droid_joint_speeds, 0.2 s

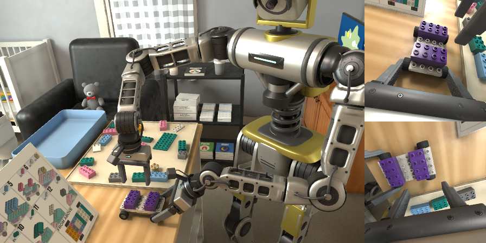R joints 77 43 -99 93 -101 73 14, 458 -206 81, 1 0 -100, 63 -78 0, 70. L joints 22 9 -60 89 13 -44 14, 437 -107 22, 51 -57 -65, -75 -66 0, 89. Torso joints 480. Base. Camera 787 502 686, -53 -71 -47, -78 62 -6

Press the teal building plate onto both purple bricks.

[-0.07, 0.70, -0.09, 0.75, -0.21, -0.08, 0.15, 0.29, 0.00, 0.00, 0.00, 0.00, 0.00, 0.00, 0.00, 0.36, 0.000, 0.000, 0.000, 0.00]
